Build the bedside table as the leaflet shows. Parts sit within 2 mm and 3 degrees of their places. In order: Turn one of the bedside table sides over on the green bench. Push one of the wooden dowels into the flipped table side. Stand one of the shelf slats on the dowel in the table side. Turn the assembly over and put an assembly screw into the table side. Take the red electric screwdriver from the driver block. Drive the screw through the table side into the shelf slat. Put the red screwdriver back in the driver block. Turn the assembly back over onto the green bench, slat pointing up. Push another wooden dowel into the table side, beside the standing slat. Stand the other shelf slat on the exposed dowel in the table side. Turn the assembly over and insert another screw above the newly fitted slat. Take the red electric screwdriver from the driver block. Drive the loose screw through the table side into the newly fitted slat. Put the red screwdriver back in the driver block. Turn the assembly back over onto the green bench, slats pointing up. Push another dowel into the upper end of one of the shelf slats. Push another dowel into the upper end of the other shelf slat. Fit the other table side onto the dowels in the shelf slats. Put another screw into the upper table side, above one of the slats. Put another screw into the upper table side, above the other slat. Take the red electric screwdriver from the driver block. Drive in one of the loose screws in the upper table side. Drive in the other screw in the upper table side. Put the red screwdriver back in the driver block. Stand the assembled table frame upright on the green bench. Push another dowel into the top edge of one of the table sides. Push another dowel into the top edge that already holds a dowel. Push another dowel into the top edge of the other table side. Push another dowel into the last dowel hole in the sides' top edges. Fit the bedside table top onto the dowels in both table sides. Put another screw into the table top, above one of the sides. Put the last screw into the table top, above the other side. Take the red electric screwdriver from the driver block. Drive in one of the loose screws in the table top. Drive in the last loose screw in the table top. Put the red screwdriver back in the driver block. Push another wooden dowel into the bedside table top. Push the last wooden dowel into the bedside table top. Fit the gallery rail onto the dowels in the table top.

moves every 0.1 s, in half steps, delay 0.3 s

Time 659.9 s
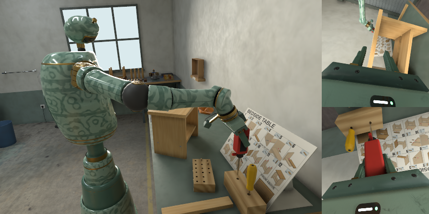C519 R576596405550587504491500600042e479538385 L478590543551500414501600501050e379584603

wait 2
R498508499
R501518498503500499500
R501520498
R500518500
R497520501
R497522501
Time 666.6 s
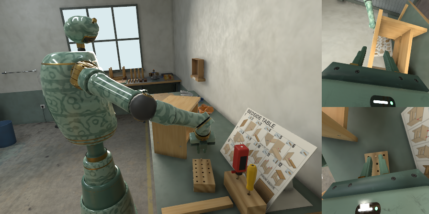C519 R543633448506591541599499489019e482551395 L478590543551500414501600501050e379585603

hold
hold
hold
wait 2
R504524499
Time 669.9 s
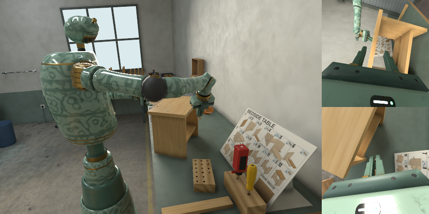C519 R546588479495589545596492527006e493535408 L478590542551500414501600501050e379585603

R452452594497472501500
R443472595497470503500
R436486597496470505500e509484578
R430494597496472507500
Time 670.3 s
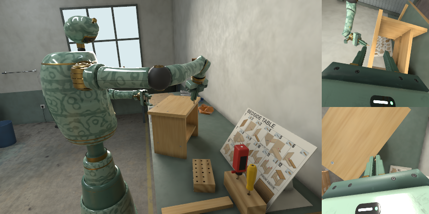C519 R539574498488590542588490546006e497529421 L478590542551500414501600501050e379585603

R428500595496474505500
R426506590496474505500
R427508586494476505500
R437510573495480503500
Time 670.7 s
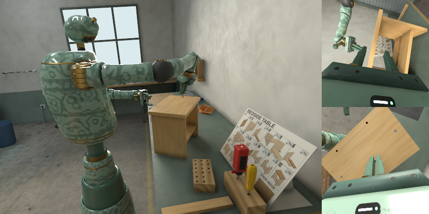C519 R524573520476590535576495565006e499527439 L478590543550500414501600501050e379584603

R451510556497484503500
R472506529499490502500
R491502510
hold
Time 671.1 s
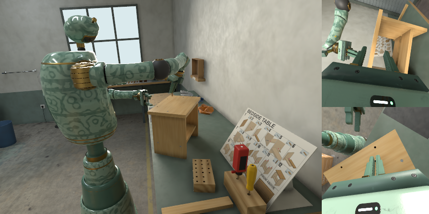C519 R512574535469591528566500575006e497527453 L478590543551500414501600501050e379584603

hold
hold
hold
hold
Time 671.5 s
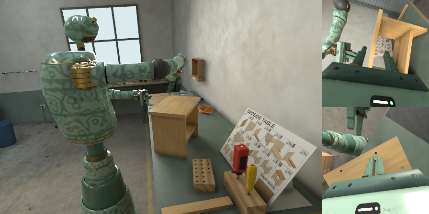C519 R509575537467591527564500577006e496528457 L478590542550500414501600501050e379584603

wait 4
R492504506
R483508514
R478514516
R481516515502500501500
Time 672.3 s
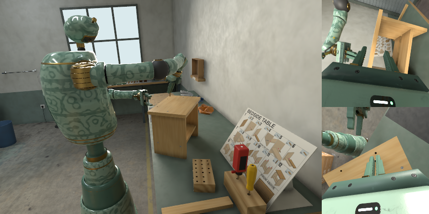C519 R509575538467591527564500577006e496528457 L478590543551500414501600501050e379584603

R489516509
R495516503
R498516499
R500514500
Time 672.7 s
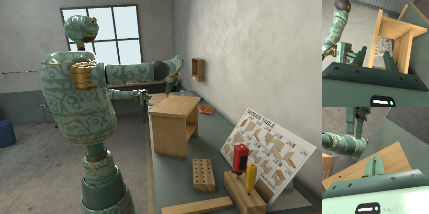C519 R505579541467590528564500577006e495530459 L478590543551500414501600501050e379584603

R500510500
R501508498
hold
hold
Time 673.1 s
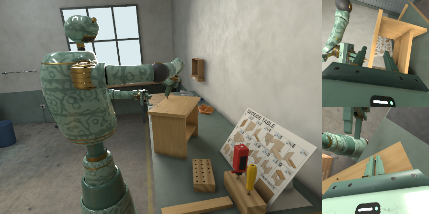C519 R505582541467590528564499577006e495532459 L478590543551500414501600501050e379584603

hold
R500502500
R500500500500500500510
R500500500500500500509
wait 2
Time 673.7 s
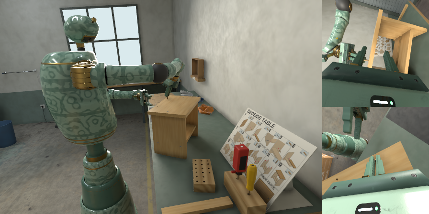C519 R505582541467590528564499577006e495532459 L478590543551500414501600501050e379584603

R498494499
R498482499
R498472499
R500478500
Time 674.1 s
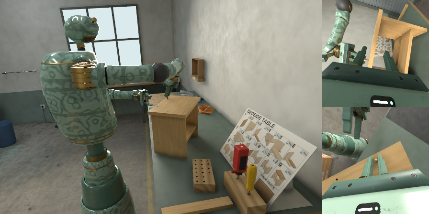C519 R505582541467590528564499577015e495532459 L478590543550500414501600501050e379584603

hold
hold
R498500499500500500485
hold
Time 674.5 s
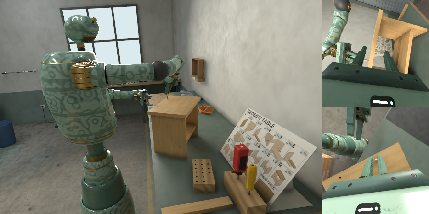C519 R505578541467590528564499577015e495529459 L478590543551500414501600501050e379584603

hold
hold
R500502500
R500514500
R497526501
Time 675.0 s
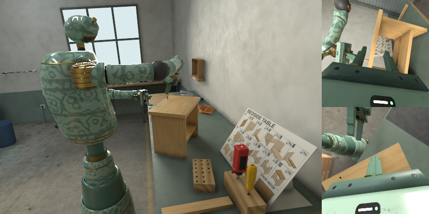C519 R505578541467590528564499577000e495530459 L478590543551500414501600501050e379584603

R496532501
R496534501
R496532501
hold
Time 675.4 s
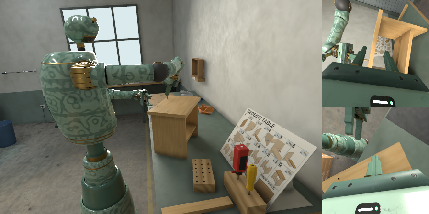C519 R505581541467590528564499577000e495532459 L478590542550500414501600501050e379584603

hold
R498512499
R501494498
R507464490498504499500
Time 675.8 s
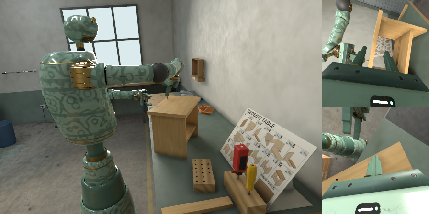C519 R505581541468590529564498577000e495532459 L478590542550500414501600501050e379584603

R518440474500510500519
R542458446502520501500
R564490424501528503500
R572508411501532503500
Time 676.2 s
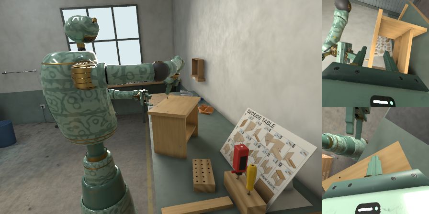C519 R507575539469590529567499575007e496528456 L478590543551500414501600501050e379584603

R572510409501534503500
R570508409502534501500
R568508408503536499500
R567512408504536499500
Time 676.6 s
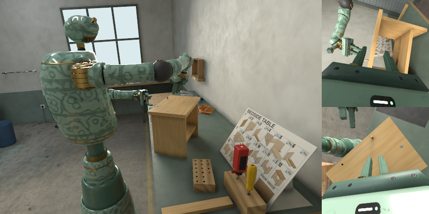C519 R522575521475589537582499557019e499528438 L478590543550500414501600501050e379584603

R565516405503536499500
R561522404503536499500
R555530404503538499500
R546548407500536500500
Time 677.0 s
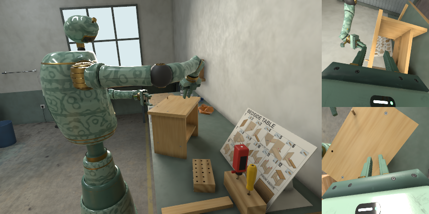C519 R537577500486588545594498533019e497530421 L478590543551500414501600501050e379584603

R534564412499536502500
R524576417499534504500
R514582421497532503500e478522455
R507584423497532503500
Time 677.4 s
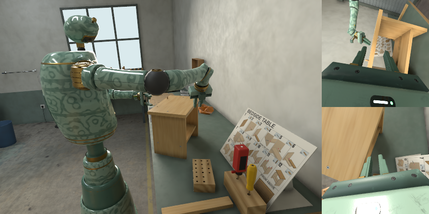C519 R547587480499588547600498505019e493535407 L478590543551500414501600501050e379584603

R505586424497532503500
R503588423497532501500
R501590423496532501500
R499588422496532501500
